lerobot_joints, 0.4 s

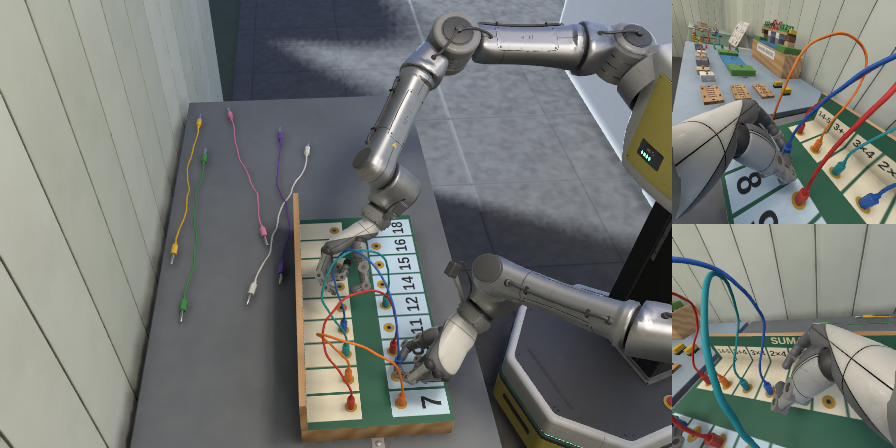R joints 92 41 -103 70 -123 20 -61, 825 -40 110, 25 66 -71, 94 -34 0, 11, tips 16 31 122, 18 70 124, 7 47 80, -11 43 71. L joints 77 45 -80 90 -152 70 -29, 789 130 87, 61 -40 -69, -55 -84 0, 2, tips 18 -37 122, 19 -62 124, 7 -49 69, -11 -46 61. Torso joints 642. Base. Camera 1122 657 1056, -26 -66 -71, -93 37 0
{"right_j1.pos": 91.6, "right_j2.pos": 40.6, "right_j3.pos": -102.6, "right_j4.pos": 69.6, "right_j5.pos": -122.8, "right_j6.pos": 20.1, "right_j7.pos": -60.7, "right_grip.pos": 11, "right_thumb_x.pos": 16.5, "right_thumb_y.pos": 31.2, "right_thumb_z.pos": 122.4, "right_index_x.pos": 18.3, "right_index_y.pos": 70.2, "right_index_z.pos": 123.7, "right_middle_x.pos": 7.0, "right_middle_y.pos": 47.0, "right_middle_z.pos": 79.9, "right_ring_x.pos": -10.9, "right_ring_y.pos": 43.3, "right_ring_z.pos": 70.9, "left_j1.pos": 77.2, "left_j2.pos": 44.7, "left_j3.pos": -80.3, "left_j4.pos": 89.5, "left_j5.pos": -151.6, "left_j6.pos": 69.8, "left_j7.pos": -29.1, "left_grip.pos": 2, "left_thumb_x.pos": 17.5, "left_thumb_y.pos": -37.4, "left_thumb_z.pos": 121.9, "left_index_x.pos": 19.3, "left_index_y.pos": -62.3, "left_index_z.pos": 123.9, "left_middle_x.pos": 7.0, "left_middle_y.pos": -48.7, "left_middle_z.pos": 69.1, "left_ring_x.pos": -11.3, "left_ring_y.pos": -46.5, "left_ring_z.pos": 61.5, "t1.pos": 641.9, "forward.pos": 0.0, "left.pos": 0.0, "turn_left.pos": 0.0}

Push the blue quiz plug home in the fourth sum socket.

{"right_j1.pos": 91.6, "right_j2.pos": 40.6, "right_j3.pos": -102.6, "right_j4.pos": 69.6, "right_j5.pos": -122.8, "right_j6.pos": 20.0, "right_j7.pos": -60.7, "right_grip.pos": 11, "right_thumb_x.pos": 16.8, "right_thumb_y.pos": 30.9, "right_thumb_z.pos": 122.5, "right_index_x.pos": 18.3, "right_index_y.pos": 69.8, "right_index_z.pos": 123.1, "right_middle_x.pos": 6.9, "right_middle_y.pos": 47.3, "right_middle_z.pos": 79.5, "right_ring_x.pos": -10.9, "right_ring_y.pos": 43.3, "right_ring_z.pos": 70.6, "left_j1.pos": 76.7, "left_j2.pos": 44.3, "left_j3.pos": -80.5, "left_j4.pos": 89.2, "left_j5.pos": -152.3, "left_j6.pos": 69.6, "left_j7.pos": -28.6, "left_grip.pos": 0, "left_thumb_x.pos": 17.5, "left_thumb_y.pos": -42.3, "left_thumb_z.pos": 120.1, "left_index_x.pos": 19.8, "left_index_y.pos": -57.5, "left_index_z.pos": 121.9, "left_middle_x.pos": 7.0, "left_middle_y.pos": -48.2, "left_middle_z.pos": 69.6, "left_ring_x.pos": -11.3, "left_ring_y.pos": -46.6, "left_ring_z.pos": 61.5, "t1.pos": 641.9, "forward.pos": 0.0, "left.pos": 0.0, "turn_left.pos": 0.0}
